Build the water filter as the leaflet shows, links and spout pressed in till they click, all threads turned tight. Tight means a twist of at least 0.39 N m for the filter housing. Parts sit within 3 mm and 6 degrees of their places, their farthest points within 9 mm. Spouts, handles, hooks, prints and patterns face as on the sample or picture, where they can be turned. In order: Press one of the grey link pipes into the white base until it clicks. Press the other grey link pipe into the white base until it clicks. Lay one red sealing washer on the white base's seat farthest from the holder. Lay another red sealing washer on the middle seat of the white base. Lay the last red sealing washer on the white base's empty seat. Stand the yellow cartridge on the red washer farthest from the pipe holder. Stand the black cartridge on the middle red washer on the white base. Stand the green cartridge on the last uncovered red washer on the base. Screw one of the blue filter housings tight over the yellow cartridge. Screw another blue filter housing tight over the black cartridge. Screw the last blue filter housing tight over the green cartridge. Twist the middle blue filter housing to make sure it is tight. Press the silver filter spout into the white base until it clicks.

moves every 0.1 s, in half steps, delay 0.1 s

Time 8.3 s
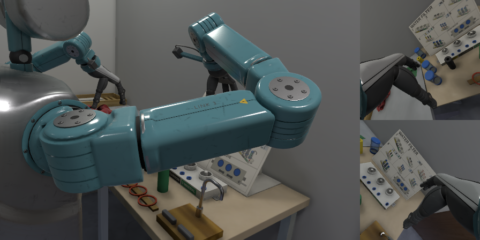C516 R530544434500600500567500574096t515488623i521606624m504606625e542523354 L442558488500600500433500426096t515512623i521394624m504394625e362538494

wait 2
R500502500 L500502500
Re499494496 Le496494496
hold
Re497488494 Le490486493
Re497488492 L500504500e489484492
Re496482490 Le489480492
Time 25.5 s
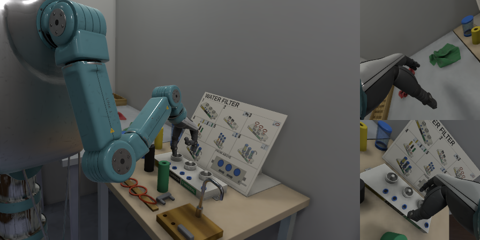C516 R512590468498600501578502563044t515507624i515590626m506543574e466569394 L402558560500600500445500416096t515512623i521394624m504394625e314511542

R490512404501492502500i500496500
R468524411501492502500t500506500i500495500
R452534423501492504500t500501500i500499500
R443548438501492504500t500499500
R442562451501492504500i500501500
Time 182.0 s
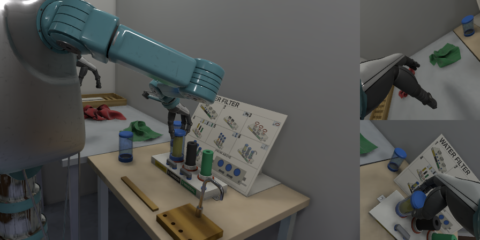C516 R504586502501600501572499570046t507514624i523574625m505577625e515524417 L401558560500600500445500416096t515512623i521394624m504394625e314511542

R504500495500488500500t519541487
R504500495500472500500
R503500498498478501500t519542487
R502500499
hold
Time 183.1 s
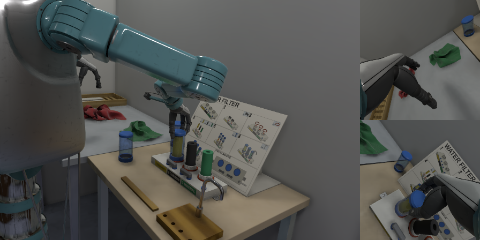C516 R505586501500600500560500580049t514512624i523576626m504577625e516522414 L401558560500600500445500416096t515512623i521394624m504394625e314511542

Rt501498500i500502500m500502500
Rt501495500i500505500m500505500
Rt500493500i499511500m500510500
Rt500490500i499514500m500514500
Rt500493500i499509500m500509500
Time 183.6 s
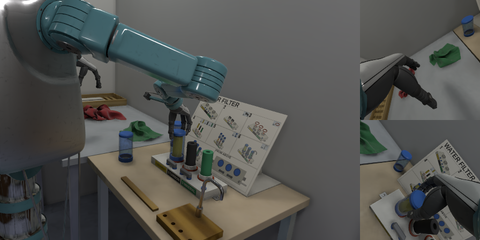C516 R505586501500600500561500579065t515506625i523586626m504586626e516522414 L401558560500600500445500416096t515512623i521394624m504394625e314511542

Rt500497500
Ri499501500
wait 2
R500494500
R500474500
R497454500500496500500e508474497
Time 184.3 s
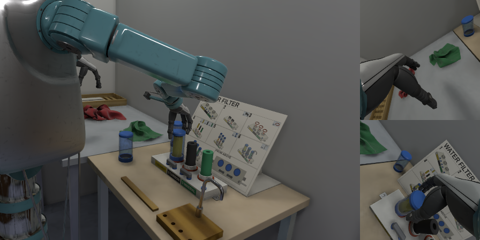C516 R505585501500600500561500579076t515501625i521592626m504592626e516522414 L401558560500600500445500416096t515512623i521394624m504394625e314511542

R483456501500486500500
R465468504499472498500
R442482506499450498500
R424492510500432500500
R416500511500424500500
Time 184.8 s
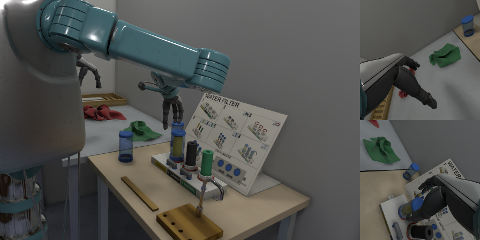C516 R495576502501600500536500593076t515501625i521592626m504592626e518517414 L401558560500600500445500416096t515512623i521394624m504394625e314511542

R414504513500422500500e501488522
R414508513498422501500
R416510511498422501500
R417512510500422500500
R417516510501422502500
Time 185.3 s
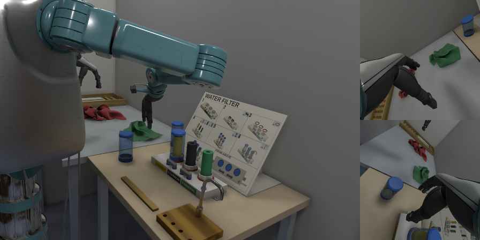C516 R473578505501600500466501594076t515501625i521592626m504592626e518515421 L401558560500600500445500416096t515512623i521394624m504394625e314511542

R420522510500424500500
R426526511500428500500
R445532507500448500500
R467534503500470500500
R486522501500486500500
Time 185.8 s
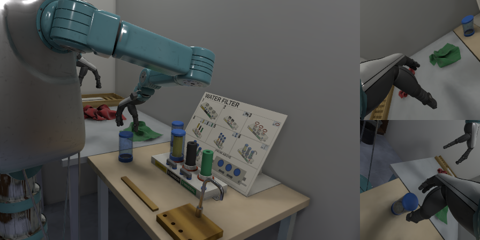C516 R454585508501600500420501559076t515501625i521592626m504592626e512517436 L401558560500600500445500416096t515512623i521394624m504394625e314511542

hold
R500502500
hold
hold
hold
R502514499t500504500i500497500m500495500
